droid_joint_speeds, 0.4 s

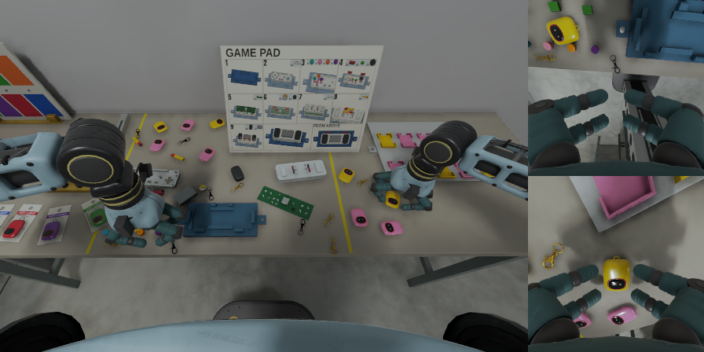R joints 66 76 -84 113 78 -77 152, 405 -340 786, -1 -1 -100, -42 -91 1, 38, tips 19 -27 112, 19 27 112, -19 27 112, -19 -27 112. L joints 95 73 -102 143 96 -88 163, 271 213 879, -18 -2 -98, 7 -100 0, 17, tips 19 17 109, 19 -17 109, -19 -17 109, -19 17 109. Torso joints 632. Base. Head 0 56. Camera 124 0 1320, 56 0 -83, 0 -100 0

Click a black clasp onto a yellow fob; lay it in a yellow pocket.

[-0.01, -0.01, -0.01, 0.00, -0.01, 0.01, 0.01, 0.66, 0.000, 0.000, 0.000, 0.000, 0.000, 0.000, 0.000, 0.000, 0.000, 0.000, 0.000, 0.000, 0.00, 0.00, 0.00, 0.00, 0.00, 0.00, 0.00, 0.85, 0.000, 0.000, 0.000, 0.000, 0.000, 0.000, 0.000, 0.000, 0.000, 0.000, 0.000, 0.000, 0.000, 0.000, 0.000, 0.000, 0.00, 0.00]
